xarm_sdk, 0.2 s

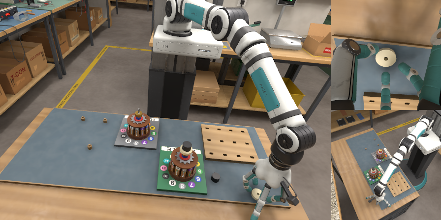R 702 327 38, 0 0 -100, -72 -69 0, 51, tips 0 -33 147, 113 -37 129, 20 27 146, -20 27 146, -112 -37 129. Base. Camera 1102 -19 639, -80 0 -60, -6 99 8
arm.set_servo_cartesian([702.2, 326.7, 37.5, -179.8, 0.0, -46.4])
arm.set_gripper_position(274)
arm.move_thumb(0.0, -33.5, 146.6)
arm.move_index(113.0, -36.8, 129.0)
arm.move_middle(19.7, 27.0, 146.4)
arm.move_ring(-20.0, 27.1, 146.3)
arm.move_little(-112.4, -36.8, 129.2)
base.move(0.0, 0.0, 0.0)

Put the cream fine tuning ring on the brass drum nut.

arm.set_servo_cartesian([702.4, 326.9, 32.4, -179.8, 0.0, -46.4])
arm.move_thumb(0.0, -33.0, 146.6)
arm.move_index(113.2, -36.9, 128.9)
arm.move_middle(19.8, 27.1, 146.4)
arm.move_ring(-20.1, 27.2, 146.2)
arm.move_little(-112.0, -36.2, 129.7)
base.move(0.0, 0.1, 0.0)
